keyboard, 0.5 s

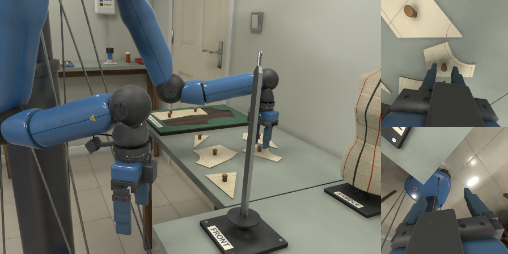R -102 383 576, 0 100 0, -19 0 -98, 94. L 260 420 1081, 0 100 0, 68 0 -74, 38. Base. Camera 456, 1 32 95, 100 -3 0

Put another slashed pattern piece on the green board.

L> f12 x38
